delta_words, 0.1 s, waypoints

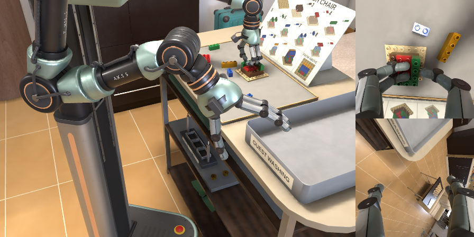R 137 468 570, 61 77 -17, 77 -63 -11, 126, tips 0 -75 146, 12 74 147, -12 74 147. L 256 662 1274, 0 100 0, -41 0 91, 19, tips 0 19 129, 12 -17 130, -12 -17 130. Base. Camera 712, -2 59 81, 100 3 0

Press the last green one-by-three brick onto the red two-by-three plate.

R right 0i500500500m500500500 L right 1 up 22 away 1 ccw 1 close 1t500501500i500500500m500500500 B500500500
